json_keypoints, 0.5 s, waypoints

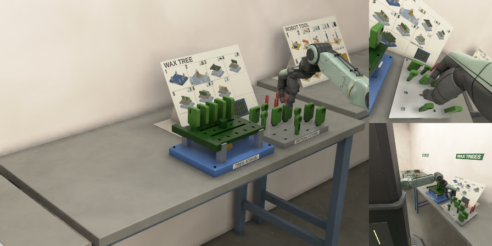R 148 -489 134, 2 -11 -99, 9 -99 11, 9, tips 20 36 149, 21 76 150, 7 52 89, -14 48 79. Base. Camera 1071 1332 863, -26 -89 -38, -96 28 2
{"arm": {"points": [145.5, -476.3, 253.0, 146.1, -474.8, 132.2, 148.9, -503.8, 135.4], "thumb": [19.6, 35.8, 148.9], "index": [20.8, 76.2, 149.8], "middle": [7.5, 52.4, 89.3], "ring": [-13.5, 48.2, 79.3]}, "base": [0.0, 0.0, 0.000]}

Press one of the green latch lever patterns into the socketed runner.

{"arm": {"points": [93.7, -470.0, 208.6, 93.9, -469.8, 87.7, 105.5, -496.6, 91.2], "thumb": [19.8, 35.9, 148.9], "index": [21.4, 75.5, 149.8], "middle": [7.8, 52.6, 88.7], "ring": [-13.5, 48.3, 78.7]}, "base": [-0.2, 0.0, 0.000]}
